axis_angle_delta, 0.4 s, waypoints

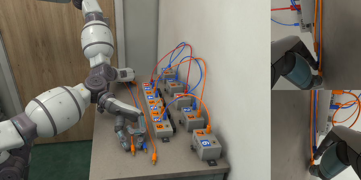R 626 -448 861, -6 -88 -47, 99 -11 7, 7, tips 22 39 154, 24 77 155, 8 55 93. L 667 70 861, -3 88 -47, -99 -7 -8, 7, tips 21 -38 154, 23 -77 155, 8 -54 93. Camera 537 -1015 1372, 16 87 -47, 98 -19 -2

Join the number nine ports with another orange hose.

right position: -0.1 0.1 -0.9; rotation: -1.00 0.09 -0.01 0.6; gripper: 0.6; thumb: 0.0 -0.1 0.0; index: 0.0 0.1 0.0; middle: 0.0 0.0 -0.1
left position: -0.1 -0.1 -1.0; rotation: -0.47 0.43 -0.77 0.2; gripper: 0.7; thumb: 0.0 0.0 0.0; index: 0.0 0.0 0.0; middle: 0.0 0.0 -0.1
